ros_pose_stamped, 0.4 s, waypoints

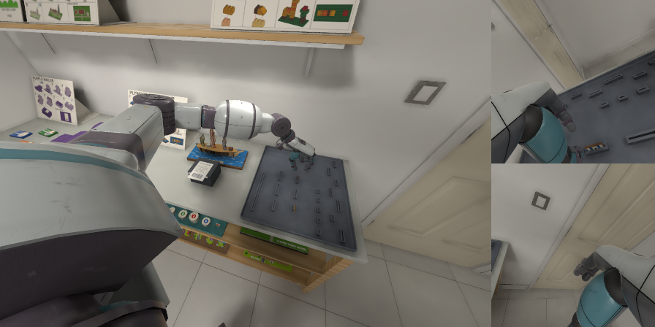R 648 -246 497, 0 0 -100, 100 0 0, 119, tips 21 -14 152, 30 130 154, 6 130 155. L 743 292 79, 4 -8 -100, -68 72 -8, 14, tips 21 -34 153, 23 -82 155, 8 -54 93. Base. Head 48 44. Camera 174 61 640, 49 53 -69, 74 -68 0
right_pose: {position: {x: 0.6479, y: -0.2460, z: 0.4966}, orientation: {x: -0.707, y: -0.707, z: -0.001, w: 0.000}}
right_gripper: {position: 0.1190}
right_thumb: {thumb_x: 0.0213, thumb_y: -0.0136, thumb_z: 0.1519}
right_index: {index_x: 0.0300, index_y: 0.1296, index_z: 0.1536}
right_middle: {middle_x: 0.0057, middle_y: 0.1303, middle_z: 0.1545}
left_pose: {position: {x: 0.7435, y: 0.2919, z: 0.0793}, orientation: {x: -0.369, y: 0.928, z: -0.043, w: 0.006}}
left_gripper: {position: 0.0141}
left_thumb: {thumb_x: 0.0209, thumb_y: -0.0338, thumb_z: 0.1530}
left_index: {index_x: 0.0228, index_y: -0.0824, index_z: 0.1549}
left_middle: {middle_x: 0.0083, middle_y: -0.0543, middle_z: 0.0931}
base: {forward: 0.0000, left: 0.0000, turn_left: 0.000}
head: {pan: 0.829, tilt: 0.767}

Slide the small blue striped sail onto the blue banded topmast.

right_pose: {position: {x: 0.6481, y: -0.2462, z: 0.4962}, orientation: {x: -0.707, y: -0.707, z: -0.001, w: 0.001}}
left_pose: {position: {x: 0.7395, y: 0.2895, z: 0.0532}, orientation: {x: -0.365, y: 0.930, z: -0.045, w: 0.007}}
left_gripper: {position: 0.0078}
left_thumb: {thumb_x: 0.0219, thumb_y: -0.0378, thumb_z: 0.1530}
left_index: {index_x: 0.0235, index_y: -0.0752, index_z: 0.1550}
left_middle: {middle_x: 0.0082, middle_y: -0.0542, middle_z: 0.0932}
base: {forward: 0.0001, left: 0.0001, turn_left: 0.000}
